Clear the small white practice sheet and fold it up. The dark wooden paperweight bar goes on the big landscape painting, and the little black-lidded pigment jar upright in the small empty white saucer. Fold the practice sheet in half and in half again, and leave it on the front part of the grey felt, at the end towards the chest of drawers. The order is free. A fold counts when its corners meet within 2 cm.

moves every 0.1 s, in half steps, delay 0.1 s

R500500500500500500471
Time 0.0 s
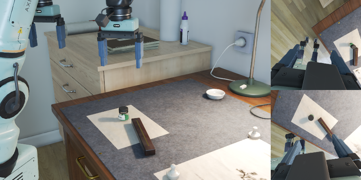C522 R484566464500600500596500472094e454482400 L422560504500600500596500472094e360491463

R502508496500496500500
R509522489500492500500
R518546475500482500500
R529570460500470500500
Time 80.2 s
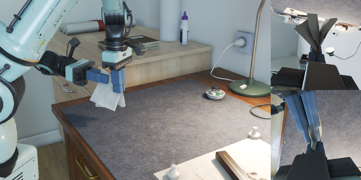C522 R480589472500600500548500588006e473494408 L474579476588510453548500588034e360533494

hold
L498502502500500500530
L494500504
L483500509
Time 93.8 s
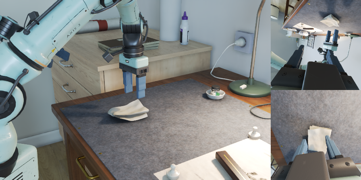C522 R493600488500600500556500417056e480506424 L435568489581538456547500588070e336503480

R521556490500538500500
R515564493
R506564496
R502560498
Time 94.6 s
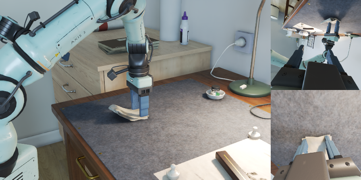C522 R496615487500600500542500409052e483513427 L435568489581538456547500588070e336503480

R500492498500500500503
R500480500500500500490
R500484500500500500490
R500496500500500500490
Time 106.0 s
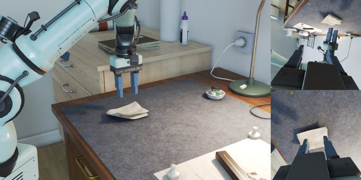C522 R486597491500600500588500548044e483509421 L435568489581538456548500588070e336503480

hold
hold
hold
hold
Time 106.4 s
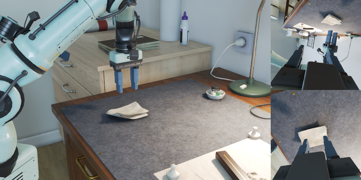C522 R486595491500600500588500548044e483509421 L435568489581538456547500588070e336503480

R497506486500500500508
R496512468
R492520441
R490528425
R490538427
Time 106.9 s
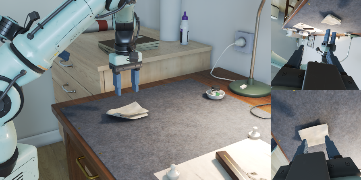C522 R486597485500600500588500548052e482505417 L435568489581538456548500588070e336503480

R492550441
R495560463
R497564482
R498564494
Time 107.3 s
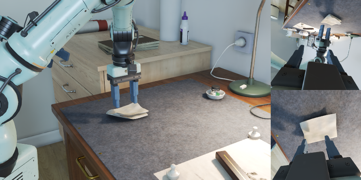C522 R485605477500600500588500548052e483505415 L435568489581538456547500588070e336503480

R500558498
R500548500
R500536500e515526509
R500524500
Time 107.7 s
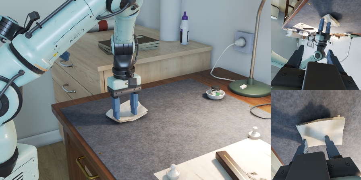C522 R485613476500600500588500548052e485509417 L435568489581538456547500588070e336503480

R500514500500500500497
R500506500500500500509
R502506500500500498497
hold
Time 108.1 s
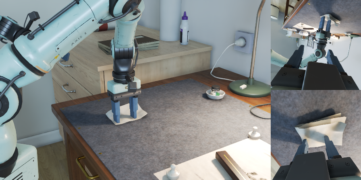C522 R484615476500600500588500548051e486511417 L434568489582538456547500588070e336503480

hold
R502506500500500500500
R502506500500500500497
R502504500
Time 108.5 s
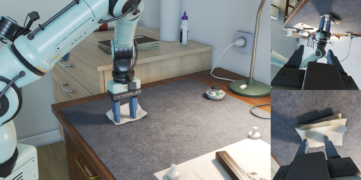C522 R484615476500600500588500548045e486511417 L434568489582538456547500588070e336503480

R504504500500500498496
R504502500
R504500500500500498497
hold
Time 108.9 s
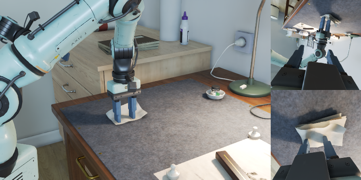C522 R484615476500600500588500548039e486511417 L434568489582538456547500588070e336503480

R502498500
R502496500
R502492500
R502488500
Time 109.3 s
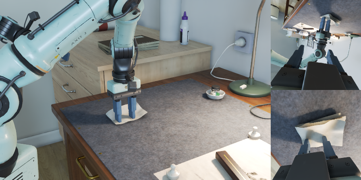C522 R484615476500600500588500548039e486510417 L435568489581538456547500588070e336503480

R500484500500500500507
R500478500
R500472500
R500466500
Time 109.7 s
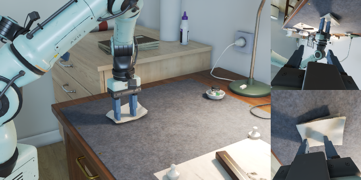C522 R484612476500600500588500548046e485508416 L435568489581538456547500588070e336503480

R500460500
R500450500
R500442500
R500442500
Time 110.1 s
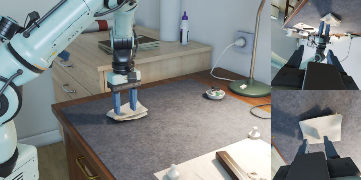C522 R485606476500600500588500548046e482504414 L435568489581538456548500588070e336503480

R498450500
R498468500
hold
R500494500
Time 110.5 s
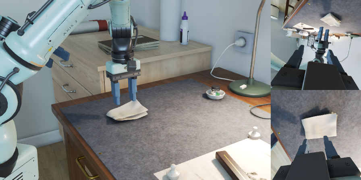C522 R484598476500600500588500548046e479501413 L435568489581538456548500588070e336503480

hold
hold
hold
R503502516
R507506535
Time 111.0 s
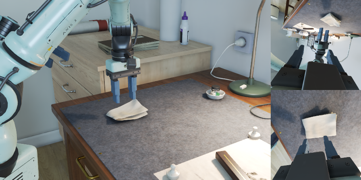C522 R484598476500600500588500548046e479501413 L435568489581538456547500588070e336503480

R511510561e529548538
R512516577
R510528575
R509540561
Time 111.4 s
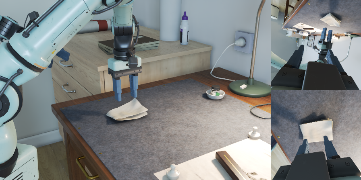C522 R486599485500600500588500548046e484508419 L435568489581538456547500588070e336503480

R505554537
R503562518
R501562508
R502556502
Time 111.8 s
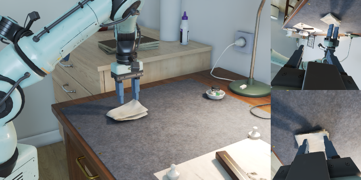C522 R487607491500600500588500548046e486516425 L435568489581538456547500588070e336503480

R500546500
R500538500
hold
R500514500
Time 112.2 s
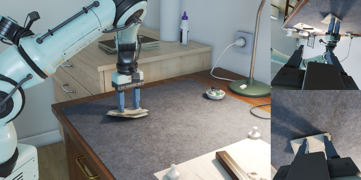C522 R487615491500600500588500548046e487519427 L435568489581538456547500588070e336503480

hold
R500506500500500500495
hold
hold
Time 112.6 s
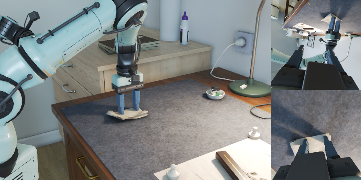C522 R487615491500600500588500548041e487519427 L435568489582538456547500588070e336503480

hold
R500504500500500500495
hold
R502502500500500500495
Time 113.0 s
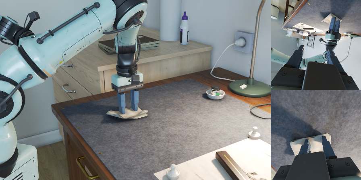C522 R487615491500600500588500548037e487519427 L435568489581538456547500588070e336503480

hold
R502500500502500500496
R502498500
hold
